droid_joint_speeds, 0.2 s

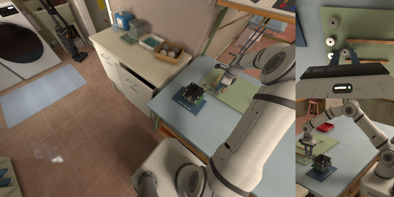R joints -15 42 86 0 53 -83, 649 156 31, -1 0 -100, 99 14 -1, 32. Torso joints 489. Base. Camera -26 198 626, 38 37 -85, 69 -72 0

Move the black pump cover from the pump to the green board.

[-0.03, -0.22, -0.01, 0.00, 0.24, 0.25, 0.65, 0.000, 0.000, 0.000, 0.00]
